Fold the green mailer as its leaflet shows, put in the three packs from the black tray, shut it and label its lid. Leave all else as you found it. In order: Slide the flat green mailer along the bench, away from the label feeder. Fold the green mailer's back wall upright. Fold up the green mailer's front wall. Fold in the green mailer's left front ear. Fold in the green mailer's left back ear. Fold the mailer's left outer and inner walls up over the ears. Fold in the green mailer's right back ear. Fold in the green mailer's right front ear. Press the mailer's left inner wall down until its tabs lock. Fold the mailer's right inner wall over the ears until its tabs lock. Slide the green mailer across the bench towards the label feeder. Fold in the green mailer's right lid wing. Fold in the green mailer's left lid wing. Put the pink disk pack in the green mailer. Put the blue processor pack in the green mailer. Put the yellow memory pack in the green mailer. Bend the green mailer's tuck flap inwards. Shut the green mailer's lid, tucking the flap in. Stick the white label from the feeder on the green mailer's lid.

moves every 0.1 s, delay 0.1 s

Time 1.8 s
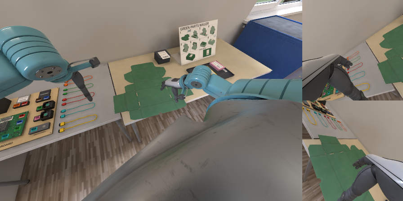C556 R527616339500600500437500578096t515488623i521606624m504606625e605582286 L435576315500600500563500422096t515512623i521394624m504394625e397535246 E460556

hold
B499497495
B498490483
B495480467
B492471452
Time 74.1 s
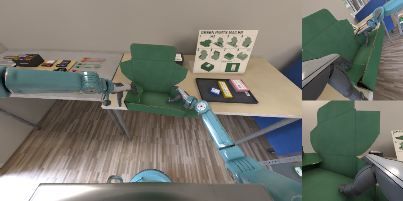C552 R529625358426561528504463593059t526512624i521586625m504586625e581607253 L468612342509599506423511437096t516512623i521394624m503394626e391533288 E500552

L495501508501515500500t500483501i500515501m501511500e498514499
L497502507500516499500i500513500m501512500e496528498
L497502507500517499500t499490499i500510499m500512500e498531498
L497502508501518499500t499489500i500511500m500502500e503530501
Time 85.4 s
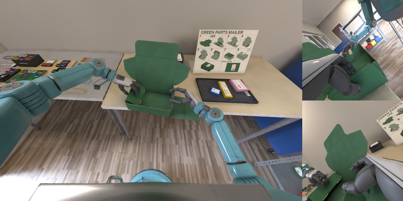C552 R530608341403518515512486598056t520515625i521585626m505587625e583610240 L473613351529596497405529510040t515481624i521426625m504426624e408558296 E500552

Rt492483498
Rt490486498
Rt493498500i500499500m499499500 Lt500497500
Rt496515500i500494500m499495500 L500500501
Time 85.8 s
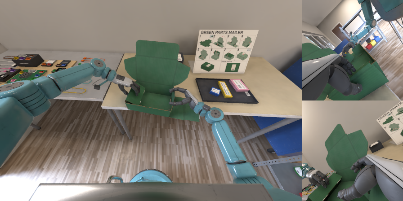C552 R530608341403518514512487598071t519500624i521586626m505588625e583610240 L473613351529596497405529510040t515481624i521426625m504426624e408558296 E500552

Rt497527498i499486499m499491499
Rt499535494i499480497m499488498 Lm500501500
Rt499520497i500489499m499493499
Rt499500500i500502500m499500500
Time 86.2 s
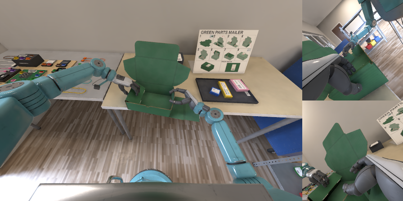C552 R530608341403519514512486598027t517532621i520569624m505578624e583610239 L473613351529596497405529510039t515480624i521426625m504426625e408558296 E500552

Rt498482504i501510502m499500502
Rt498477503i500514501m499505501
Rt498474502i500513501m498509501
Rt496476499m498509500
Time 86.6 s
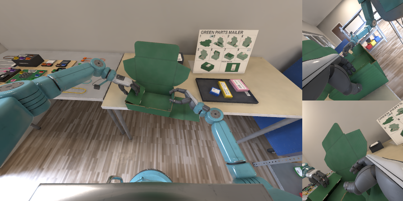C552 R530608341403518515512486598046t519520624i521580626m505582625e583610239 L473612351529596497405529510039t515480624i521426625m504426625e408558296 E500552

Rt495479498i500504500m498507500
R498505498t492483498
Rt491486498m498502500
Rt490493498m498499500 Lm500500501
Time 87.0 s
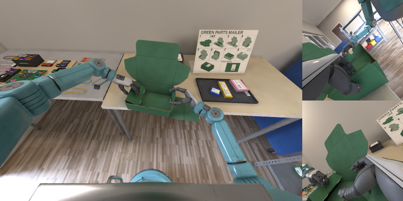C552 R530608341403518514512487598073t520500624i521587626m504591626e583610240 L473612351529596497405529510039t515480624i521426625m504426625e408558296 E500552

Rt490497499 Lt500497500
Rt489500499m499497500
Rt489501499
Rt489502499m499496500 Lm500500499
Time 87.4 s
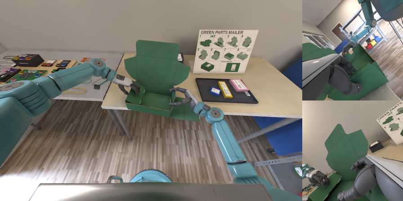C552 R530608341403518514512487598073t517500624i521587626m504590626e583610240 L473612351529596497405529510039t515480625i521426625m504426626e408558296 E500552

Rt490501499
Rt491501499m499496500 Lm500501499
Rm499497499
Rm499497499
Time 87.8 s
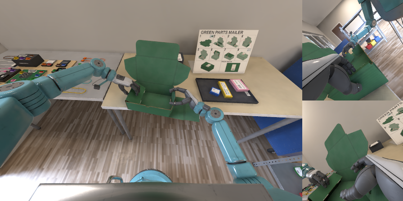C552 R530608341403518514512487598065t514506624i521587626m504587625e583610240 L473613351529596497405529510039t515480625i521426625m504425625e408558296 E500552

Rt493498499
Rt493497499i500501500
R499501499499500501500t493490499i500506500m499505501
R499494498498501503500t493482498i500512500m499513501 Lt501498499
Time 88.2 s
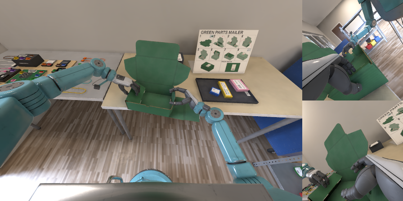C552 R530607341403518514512488598067t513506624i521589626m504588625e583610240 L473612351529596497405529510039t515480625i521426625m504425625e408558296 E500552

R499491498498501504500t495478496i500511500m499519500
R500492498499501504500t497483496i500508500m500513499
R501495499500501503500t501491497i500505499m501505499 Lm500502500
R500498499500501502500t505502502m501499500
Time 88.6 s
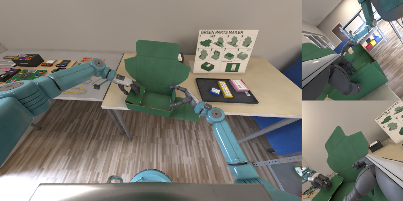C552 R530604340402514515514490599096t509484620i521602625m503605625e583610238 L473612351529596497405529510039t515479624i521426625m504426625e408558296 E500552

R500500500t506506503 Lt500499500
R500501500499500502500t505507503
R500503500 L499501500500500497500
R500507500500500502500 L499501500499500493500
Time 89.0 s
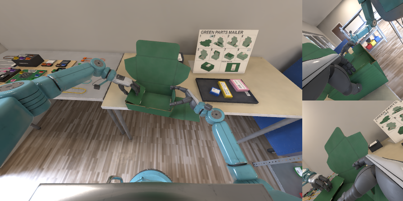C552 R529605340402511516515491599096t515490624i521603625m504603625e582610238 L473612351530595497405530511039t515480624i521426625m504426625e408558296 E500552

R500507500 L497500500498500488500
R500504500500500501500 L496498500498500482500
L495497501498500479500e508524494
R500501500t500501500i500499500m500499500 L494496501498500478500t500499501e514525496
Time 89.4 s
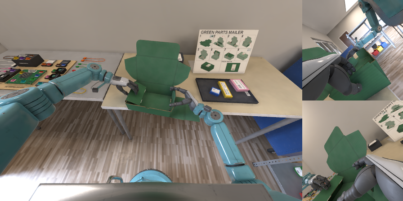C552 R530606340402510516515491599096t515491624i521603625m504603625e581611238 L472611351552585495415552509038t515480624i521426625m504427625e410566294 E500552

Rt500504501i500497501 L494497500498500484500e513517497
R500502500t500512503i500492502m500496501 L497498500499500493500m500499500
R500502500501500500500t500525503i500484503m500492501
R500503500t501538500i499476502m500487501
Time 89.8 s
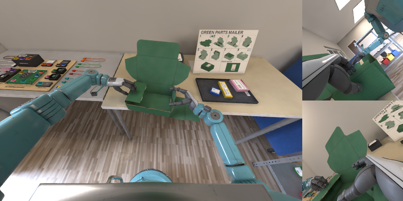C552 R530607340402510516515491598079t516503626i521594627m505600626e581611238 L471610351564577493424564508039t515480625i521426625m504426625e413570294 E500552

R500504500501500500500t501539496i499476500m500486500 Lt500499499
Rt501528493i500482498m499488499
R500503500500500500500t498482499i501506498m499490499
R500503500500500500500t498467501i501517498m498498499
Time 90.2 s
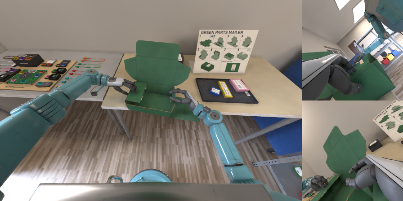C552 R530607340402510516515489598029t517535623i521572626m505586625e580611238 L471610351564577493424564508039t515480624i521426625m504426625e413570294 E500552

R500503500500500500500i500517499m498501500
Rt498482499i500508499m498503500
Rt498488499m498502500
Rt498492499
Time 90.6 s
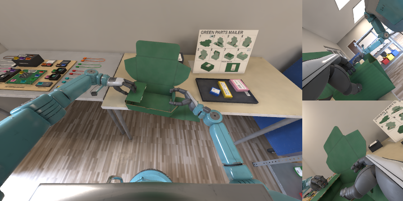C552 R530607341402510516515488598069t516504624i521588625m505588625e579611238 L471610351564577493424564508039t515480624i521426625m504426625e413570294 E500552

Rm498501500
hold
Rt499500500
hold
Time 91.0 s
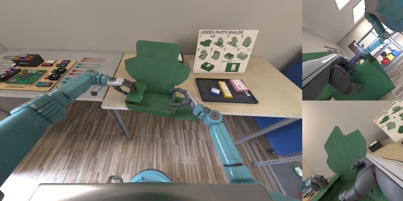C552 R530607340402510516515488598074t515500624i521588625m505589625e579611238 L471610351564577493424564508039t515480624i521426625m504426625e413570294 E500552

R500503500495500498500t500507501i500497500m499498500
R499502500490501495500t501512501i500494500m499496500
R497503499489501493500t501513501i500494501m499495500
R495504497490501494500t500499500i500503500m498501500
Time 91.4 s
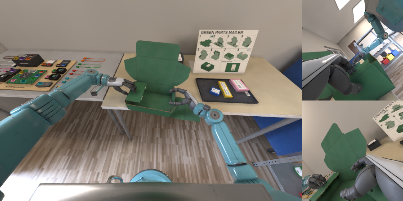C552 R529608340403518516515496599059t516510625i521583625m506587625e585609238 L471610351564577493424564508039t515480624i521426625m504426625e413570294 E500552

R495505495493501496500t499490500i500510500m498508501
R496505494t499496500i500502500m497502501
R497506494497500500500t500495500i500504500m497505500
R497505494i500503500m496504500
